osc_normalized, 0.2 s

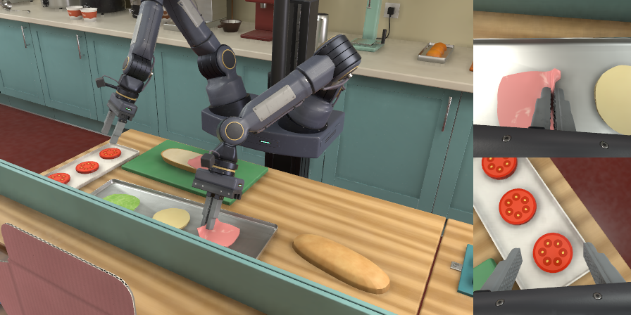R 501 -318 72, 42 -24 -87, -48 -87 0, 77. L 682 165 27, 52 2 -85, -2 -100 -3, 4. Base. Camera 1385 649 642, -77 -45 -46, -50 86 1

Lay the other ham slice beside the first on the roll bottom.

[0.000, 0.000, 0.000, 0.000, 0.000, 0.000, -0.40, -0.025, -0.018, 0.194, 0.000, 0.000, 0.000, 0.90, 0.000, 0.000, 0.000]
